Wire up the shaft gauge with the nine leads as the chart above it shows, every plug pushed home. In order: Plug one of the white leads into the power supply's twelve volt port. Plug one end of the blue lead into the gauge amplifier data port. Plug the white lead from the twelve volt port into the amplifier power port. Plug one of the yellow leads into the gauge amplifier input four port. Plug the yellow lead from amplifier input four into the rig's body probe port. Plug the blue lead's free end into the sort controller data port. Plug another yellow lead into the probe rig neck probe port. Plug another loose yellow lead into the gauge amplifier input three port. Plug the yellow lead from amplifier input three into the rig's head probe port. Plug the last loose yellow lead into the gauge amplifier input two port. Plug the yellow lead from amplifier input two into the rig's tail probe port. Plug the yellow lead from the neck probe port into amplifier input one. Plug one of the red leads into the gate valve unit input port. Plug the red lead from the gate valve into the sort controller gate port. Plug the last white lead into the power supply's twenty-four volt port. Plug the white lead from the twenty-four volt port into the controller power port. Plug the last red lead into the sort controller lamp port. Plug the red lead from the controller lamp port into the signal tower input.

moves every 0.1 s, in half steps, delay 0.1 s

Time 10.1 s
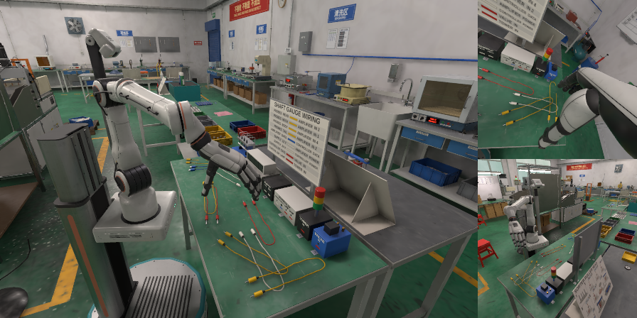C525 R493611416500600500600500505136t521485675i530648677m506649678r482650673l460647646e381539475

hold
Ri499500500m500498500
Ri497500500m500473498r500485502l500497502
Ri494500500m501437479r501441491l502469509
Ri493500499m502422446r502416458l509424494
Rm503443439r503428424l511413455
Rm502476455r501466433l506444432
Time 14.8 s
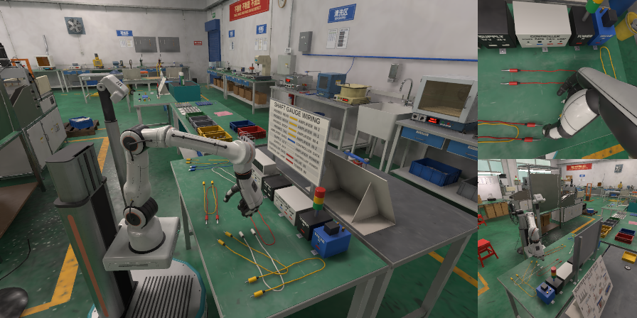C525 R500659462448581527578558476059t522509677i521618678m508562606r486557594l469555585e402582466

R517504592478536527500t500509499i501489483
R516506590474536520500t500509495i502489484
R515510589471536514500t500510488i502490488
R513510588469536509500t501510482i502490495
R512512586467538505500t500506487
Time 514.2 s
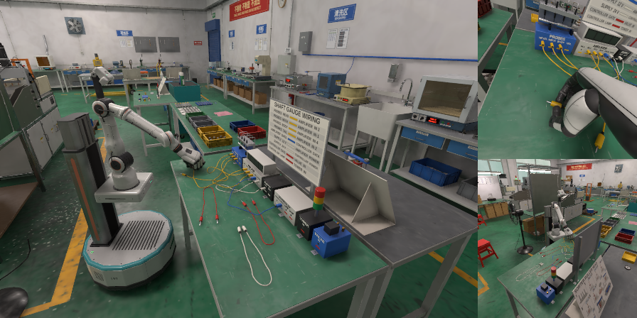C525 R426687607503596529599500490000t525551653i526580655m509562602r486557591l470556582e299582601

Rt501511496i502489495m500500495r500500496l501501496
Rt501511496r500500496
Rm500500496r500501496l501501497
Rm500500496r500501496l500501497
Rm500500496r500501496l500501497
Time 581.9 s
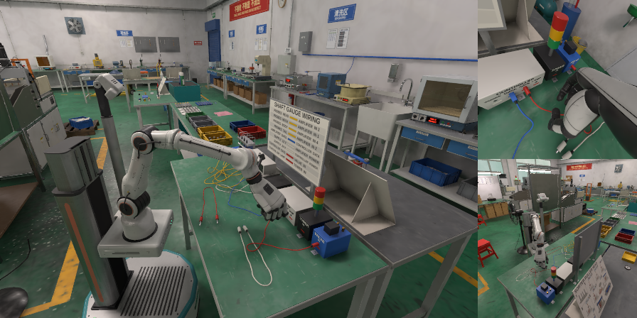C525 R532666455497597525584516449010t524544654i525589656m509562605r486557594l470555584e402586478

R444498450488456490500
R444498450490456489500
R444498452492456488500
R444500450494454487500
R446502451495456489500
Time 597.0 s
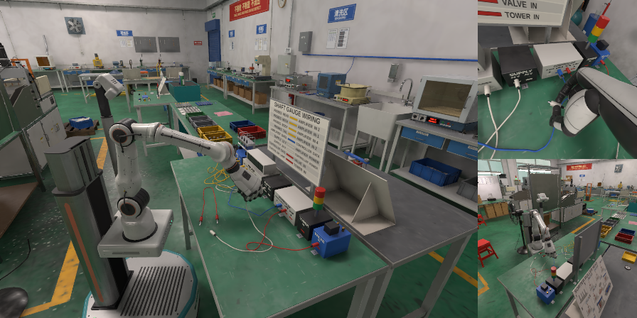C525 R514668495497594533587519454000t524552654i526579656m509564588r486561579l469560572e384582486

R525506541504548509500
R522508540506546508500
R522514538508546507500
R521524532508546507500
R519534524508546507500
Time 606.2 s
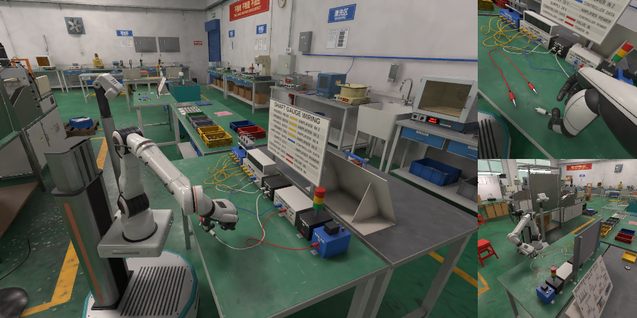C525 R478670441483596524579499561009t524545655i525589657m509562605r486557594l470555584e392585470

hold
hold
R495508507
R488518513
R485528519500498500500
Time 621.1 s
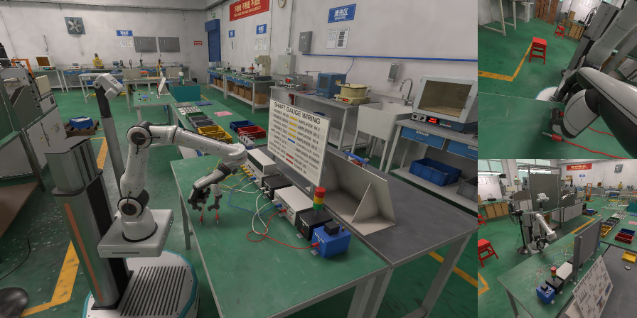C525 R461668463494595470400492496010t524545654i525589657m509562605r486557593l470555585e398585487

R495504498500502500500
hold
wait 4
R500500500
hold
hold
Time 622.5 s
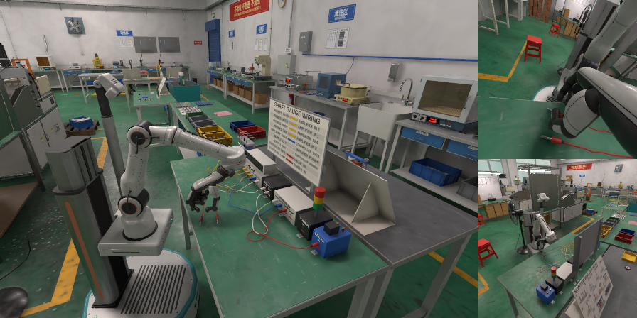C525 R459670469493595471400492498010t524545654i525589657m509562605r486557593l470555585e396585493

B490532500
B494519500
hold
hold
hold
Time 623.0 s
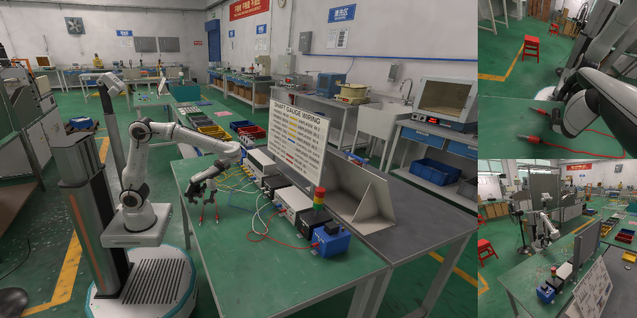C525 R456670478493595470400492498010t524545654i525589657m509562605r486557593l470555585e393585502

hold
hold
hold
R499500498
R498508492501500497500
R497518486500502496500
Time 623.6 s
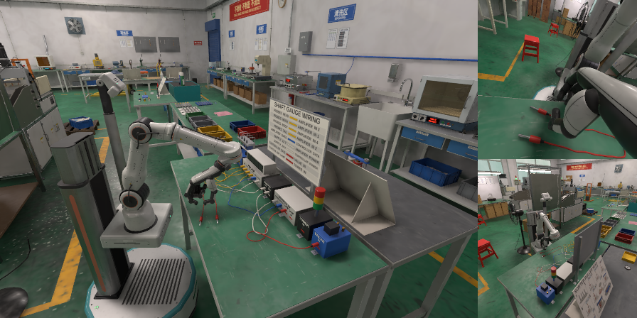C525 R456670478494595471400493498010t524545654i525589657m509562605r486557593l470555585e393585502

R498530479499504494500
R499536476501504493500
R500542478501502493500
R500540482501502493500
R497536490
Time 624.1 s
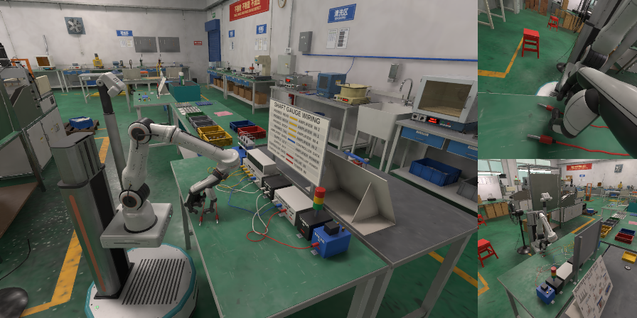C525 R456681472498596470400498502010t524545654i525589657m509562605r486557593l470555585e394585501

R497528495
R499522498
R500514500
R498508501
R498504501
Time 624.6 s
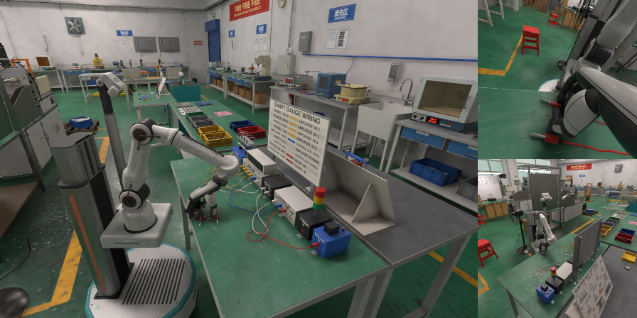C525 R456687471499596471400499502009t524545654i525589657m509562605r486557593l470555585e395586500

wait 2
R499502498t500502500i500497500
Rt500504500i500495500
hold
R498502501t500503501i500496501
Ri500496501
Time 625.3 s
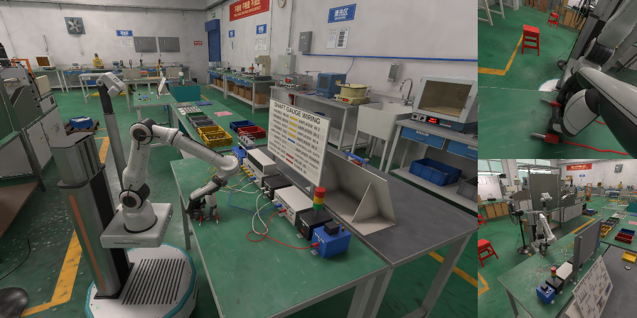C525 R456687471499596471400499502004t525548654i525585656m509562605r486557593l470555585e395585500

Rt499502500i500495500
Rt499503500i500495500
Rt499499500i500499500
Rt500503499i501496498m500500499r500500499l500500499
Rt501508496i502492495m500500495r500500496l500500496
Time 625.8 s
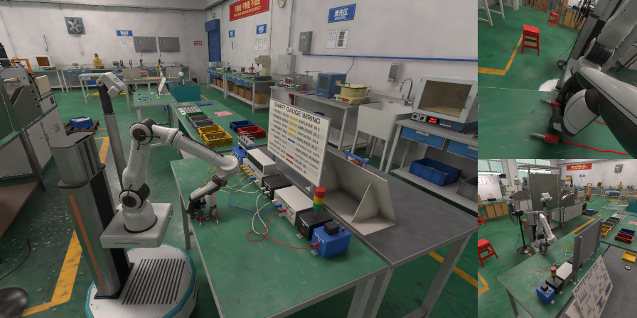C525 R456687472499596471400499502000t525550654i526581657m509562605r486557593l470555585e395585500

Rt501511495i502489494l501500496
Rm500500495r500500496l501501496
Rt501511496i501489495m500500496r500500496l501501496
Rm500500496r500500496
Rm500500496r500501496l501501497
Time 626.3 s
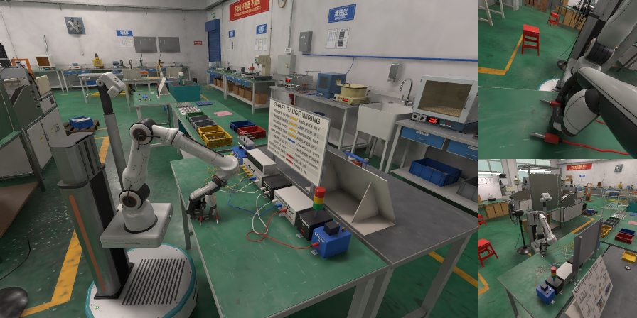C525 R456687472499596471400499502000t525551653i526579655m509562598r486557587l470556579e395585500

Ri502490495m500500496r500501496l500501497
Rm500500496r499501496l500501497
R499498498m500500496r499501496l500501497
R499478498500498500500
R502452499499494498500t501510496i501491496m500501497r500502498l500501498
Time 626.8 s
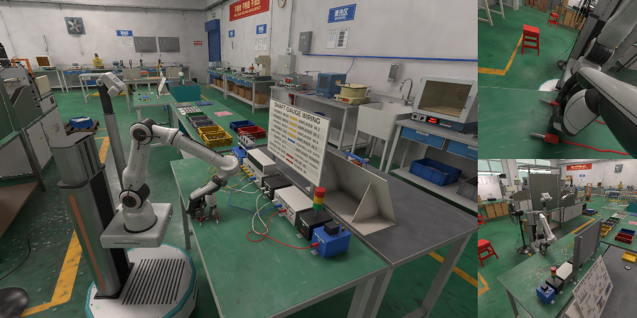C525 R456687472499596471400499502000t525551654i526579656m509562592r486558582l470558574e395585500

R514426497500480496500t501508497i501493497m500502498r500502498l500501498
R529414495501466493500t502509496i502491496m500502498
R538412492501458493500t502510495i502490494r499502499
R542414490501454493500t502511495i502489494
R550418488503454492500t501513495i502488494
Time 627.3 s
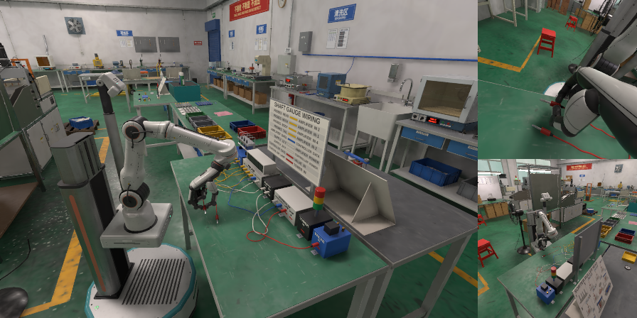C525 R463666470512596474403505474000t525551654i526579656m509564589r486561579l469559572e384583502

R560422486502452490500
R569438486503452492500
R580452485504452491500
R589470482504452491500
R595484479504452491500
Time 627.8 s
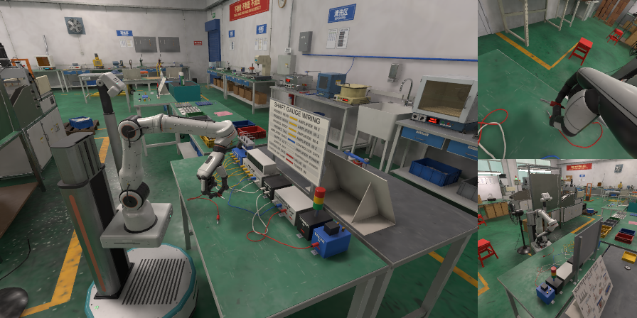C525 R483649467527596488425513435000t524552654i526580657m509564589r485561579l469559572e385583502

R597492478506452490500
R596498481507452492500
R596504481507452492500
R599512479509452491500
R595526479510452493500
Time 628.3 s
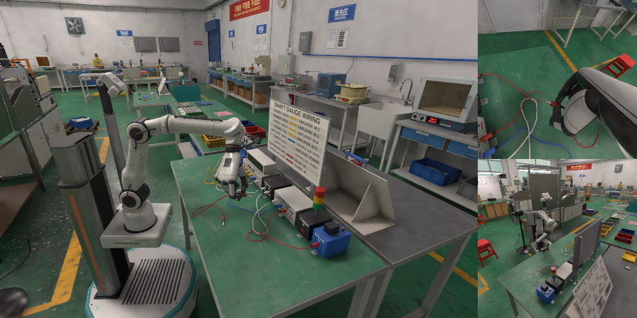C525 R510649463532595509461521411000t524552654i526580657m509564589r485561579l469559572e396586499

R587542481510452493500
R574558483508452494500
R563570484508454494500
R559578488509454496500
R558580491509456496500
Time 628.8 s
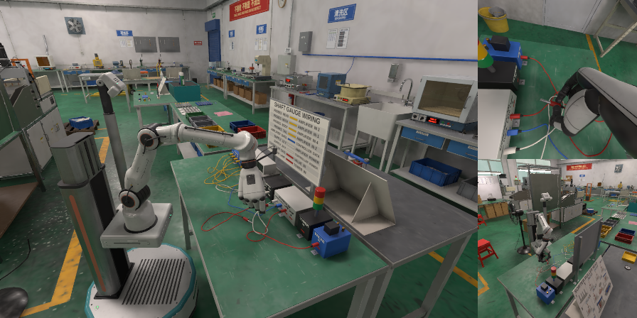C525 R531664460523592531503531405000t524552654i526580657m509564589r485561579l469559572e409592493

R555568497507462496500
R547550504505472497500
R538532508504484496500
R526520507503494496500
R513508504
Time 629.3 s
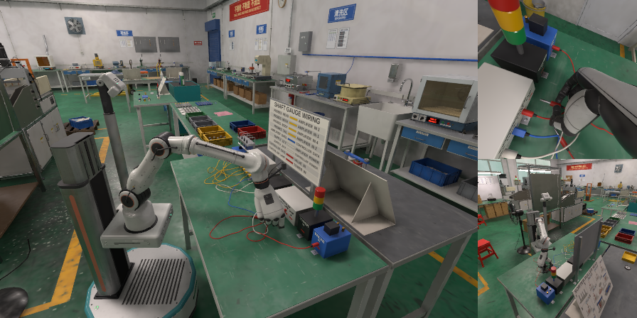C525 R543678461513590541529536411000t524552654i526580657m509564589r485561579l469559572e420599489

R504502503t502510495i502489494
Rt502509496i502491495
Rt502505498i501494497r500500499
R500498500
R506496504494504501500
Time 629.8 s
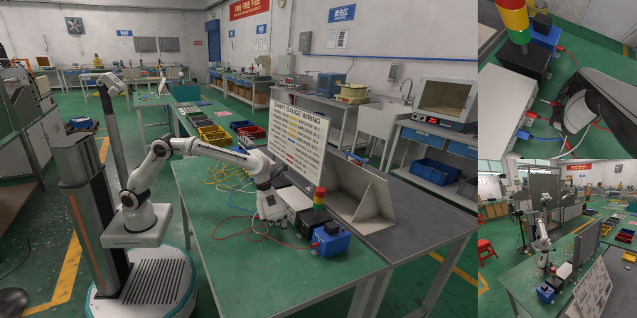C525 R544679461514590541529536412000t525552654i526580657m509564589r485561579l469559572e420599489

R515494508490506503500
R516494510492504502500t501506497
R514496506t501508496i501492496
R509498504t501509496i502491496
R506498504t501506498i501494498
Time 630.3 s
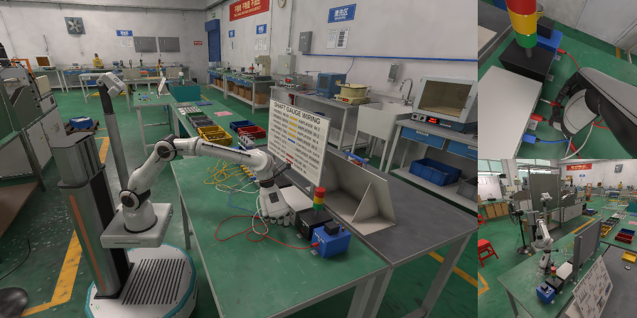C525 R548678463514592536526532409000t525551654i526580657m509564589r486561579l469559572e424602490

R506498504
R506498504i501494497
hold
hold
hold
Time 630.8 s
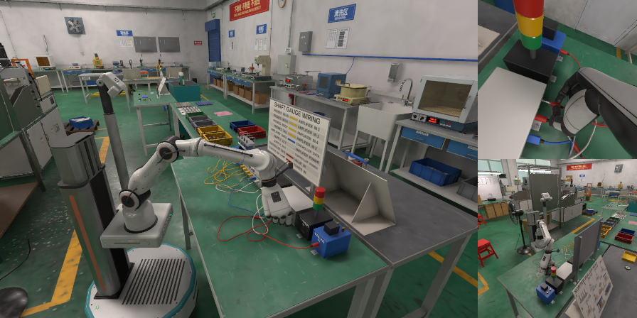C525 R549678463514592536526532409000t525551655i526579657m509564589r486561579l469559572e425603490

hold
R503498501501494497500t501507497i501493496l500500501
R505498502499488494500
R504498500496486493500t501508497i501492496
R504498503497486495500t502510496i502490495
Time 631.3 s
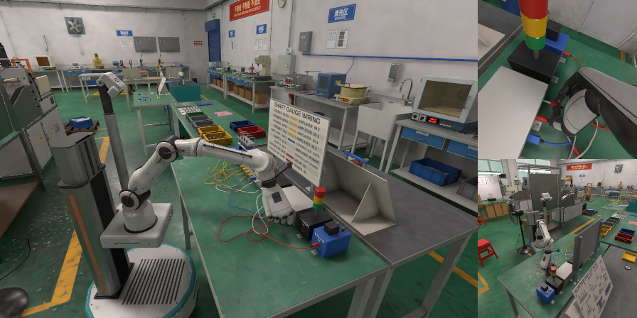C525 R551678463514592536534530411000t525552655i526579657m509564589r486561579l468559572e424602490

R506498504500492496500t502512495i502489494
R510498506t502511495i502490495
R511498508i502489494
R512498510t503513494i503487493
Rt503515493i503486492
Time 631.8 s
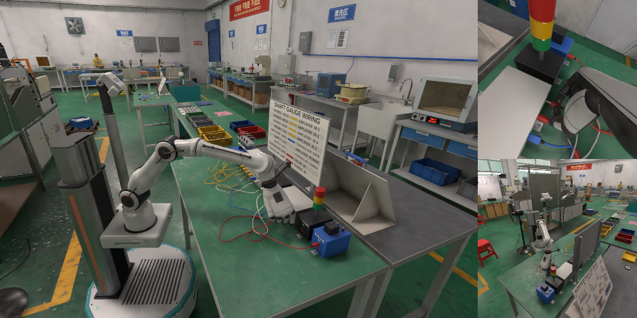C525 R553678464514592537538529412000t525552655i526579657m509564589r486561579l468559572e425602490

R504498504t503516492i503484491
Rt503517491
R503500505
R504500507
R506498508
R509498509
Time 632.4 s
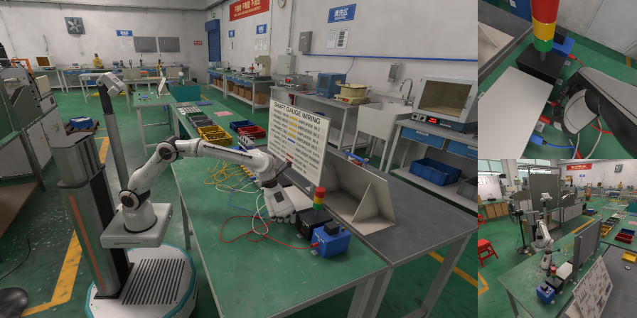C525 R553678465515592537538529412000t524552654i526579657m509564589r486561579l468559572e425603490

R510500511
R511498513
R513498512
R513498512
R509500509
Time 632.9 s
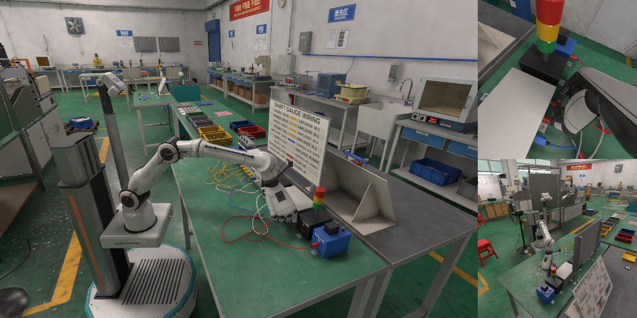C525 R555678466515592537537529412000t523553654i526579657m509564589r486561579l468559572e427604490

R509500509
R510498511
R510498511
R510498511
Rt504516492i504483490
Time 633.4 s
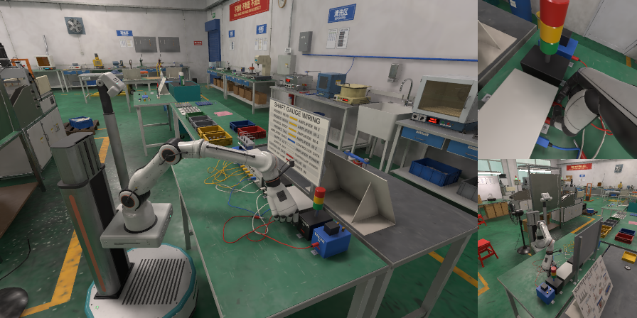C525 R556678466515592537537529412000t522553654i526579657m509564589r486561579l468559572e428605490

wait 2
R502498504t504515493i503484491
R496498500500500500500t503511495i502488494
R495498498t501504498i501496498
Rt499499500i500501500
Rt499499500
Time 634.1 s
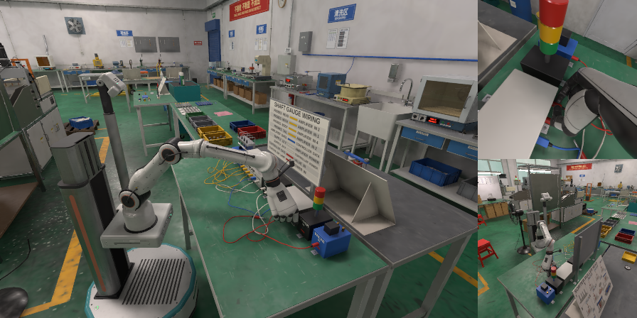C525 R556678466515592537537529412000t523552654i526579657m509564589r486561579l468559572e428605490

Rt500498500i500502500
Rt500497500i500502500
Rt500494500i499507499m500499503r500499502l500499502
Rt501492500i499509499m500499508
Rt502495500i499506499m500499508r500497509l501497507
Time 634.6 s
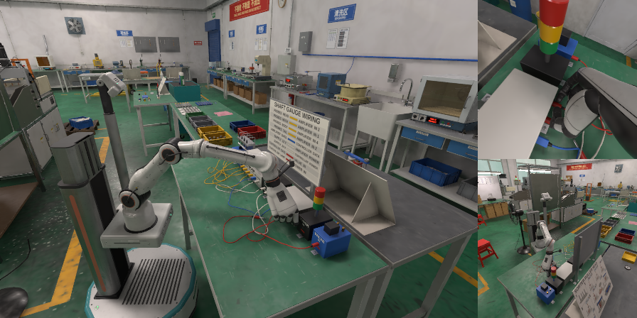C525 R556678466515592537537529412008t522546654i525587656m509563592r486560581l468558574e428605490

Rt502499500i500502500m500500509r500498505l501499504
R497494499m500500508r500498509l502498508
R488476490m500500503r500499507l501499506
R476458483497500499500m500500503
R451446491494502501500m500500503r500500503l501500503
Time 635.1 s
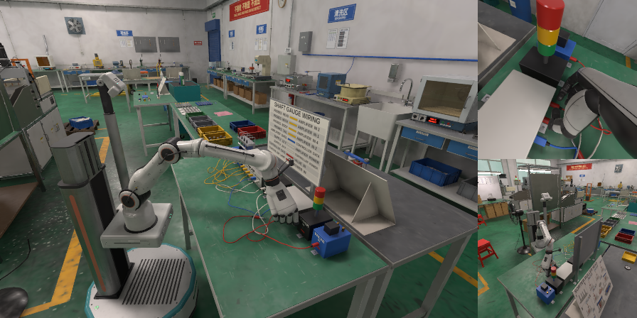C525 R554673464515592536537528412010t524545654i525589656m509563602r486557592l469555583e425603490

R428448507487504502500m500500503
R409462519484506504500m500500502
R399482522485506505500m500499501
R398498524485504505500
R395500523485504505500
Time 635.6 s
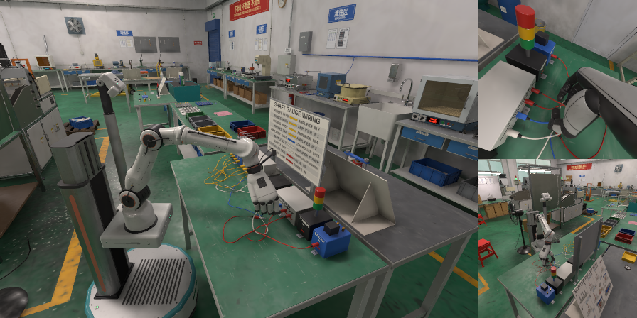C525 R533666467515596525533519407010t524545654i525589656m509562605r486557594l470555585e408591495

R396500525486504507500
R395500523486506507500
R394500524484506508500
R400502523486506507500
R411506520488506508500
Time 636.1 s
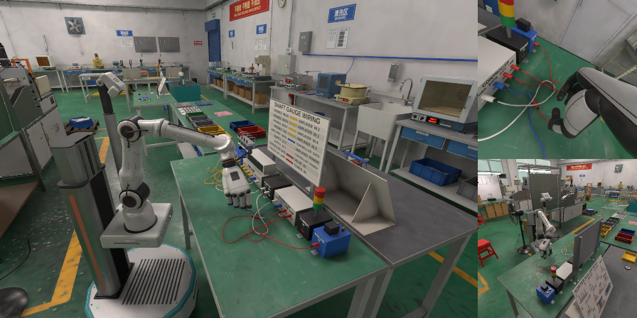C525 R502666473513599509527505404009t524545654i525589656m509561605r486557594l470555585e378582501

R428512516490504507500
R454518512492502506500
R474522506496502506500
R487516502
R496506500499500503500
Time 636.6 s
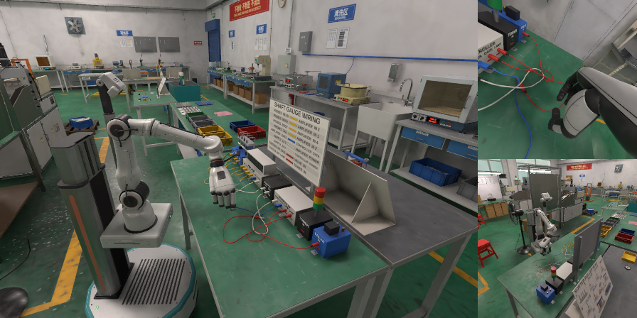C525 R490670475510599503524500403009t524545654i525589656m509561605r486557594l470555585e370581502

hold
hold
R508512503501504502500
R518526504500510500500
R528540506500514500500
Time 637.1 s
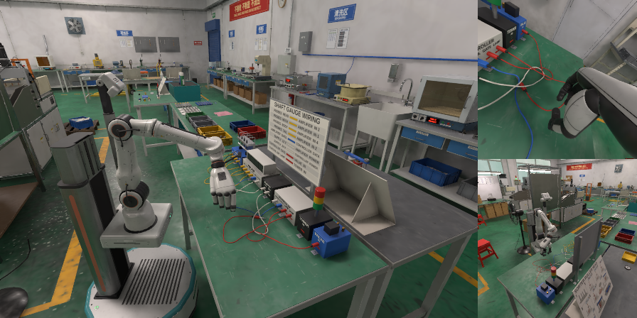C525 R492673476509600502521500402009t524545654i525589656m509561605r486557594l470555585e375582502

R530548507500514500500
R522548504500510500500
R510540502
R503528501
R500522500
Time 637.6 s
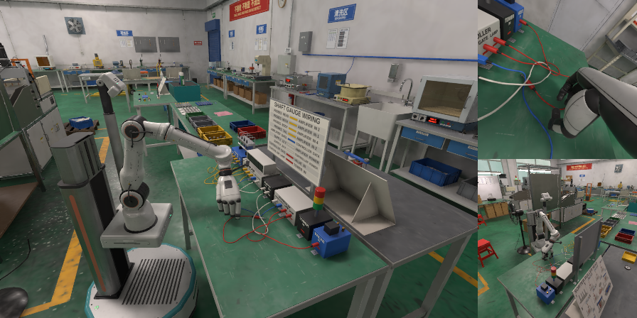C525 R498684477509600501514500401009t524545654i525589656m509561605r486557594l470555585e385583503

R499514498
R499508498
hold
hold
hold
hold
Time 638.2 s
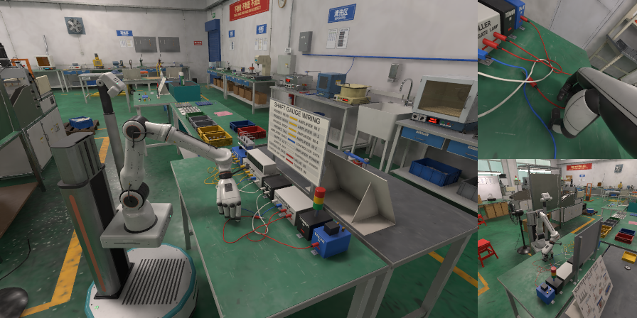C525 R498687477509600501514500401009t524545654i525589656m509561605r486557594l470555585e386583503

R497500499
R497502499
R500504500
Rt500504500i500496500
hold
Ri500496501
